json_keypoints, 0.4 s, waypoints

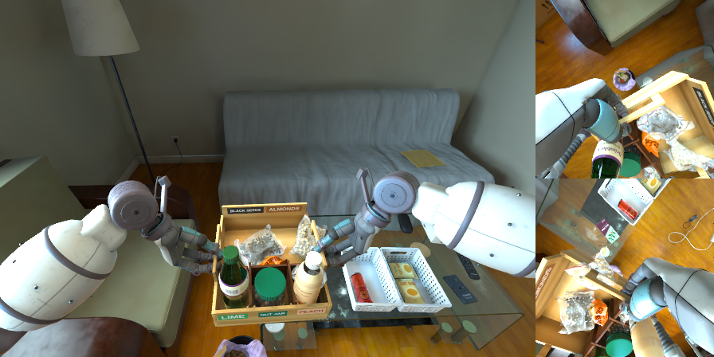R 574 -65 1003, -21 86 -48, 9 -47 -88, 4, tips 21 52 151, 29 75 154, 5 78 154. L 518 196 1007, 19 -86 -47, 11 -46 88, 6, tips 22 -49 152, 30 -74 153, 6 -76 153. Base. Head 8 36. Camera 147 12 1541, 80 11 -59, 14 -99 0
{"right": {"points": [598.5, -167.8, 1060.2, 572.6, -59.6, 1013.5, 574.7, -70.7, 992.7], "thumb": [20.6, 52.4, 151.1], "index": [29.0, 75.0, 153.9], "middle": [5.2, 77.9, 153.8]}, "left": {"points": [495.7, 299.8, 1063.3, 519.8, 190.6, 1017.9, 517.1, 202.4, 995.3], "thumb": [22.2, -48.6, 152.3], "index": [30.5, -73.5, 153.3], "middle": [6.2, -75.7, 153.4]}, "base": [0.0, 0.0, 0.000], "head": [0.141, 0.627]}

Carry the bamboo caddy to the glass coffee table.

{"right": {"points": [599.5, -172.2, 1065.6, 574.0, -64.6, 1018.0, 575.6, -73.8, 1000.4], "thumb": [28.0, 78.4, 139.1], "index": [29.3, 56.0, 146.9], "middle": [5.5, 64.9, 148.8]}, "left": {"points": [493.8, 304.0, 1068.1, 518.3, 195.8, 1021.1, 516.2, 205.0, 1003.2], "thumb": [26.0, -73.7, 142.2], "index": [29.4, -52.7, 144.1], "middle": [6.6, -61.9, 146.7]}, "base": [11.0, -7.4, 0.006]}
